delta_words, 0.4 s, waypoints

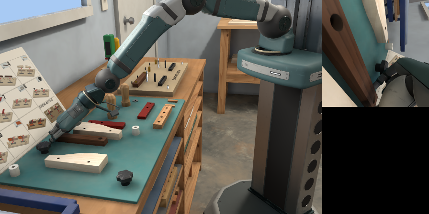R -337 459 869, -59 75 31, -46 1 -89, 26, tips 15 18 124, 15 75 125, 6 43 74. Base. Camera 1284, -1 39 92, 100 3 0

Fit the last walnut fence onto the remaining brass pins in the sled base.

R left 1 tipaway 0 close 7t500505500i500495500m500500500 B500500500
